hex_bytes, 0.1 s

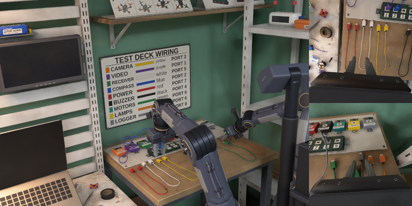R 343 797 1768, -39 68 62, 84 0 54, 27. L -10 692 1407, -11 98 18, 85 0 53, 27. Base. Camera 821, -1 32 95, 100 5 0

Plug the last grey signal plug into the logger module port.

86C8117B78347FC7D0C0F7FC7FF7FD800800800C13800800800
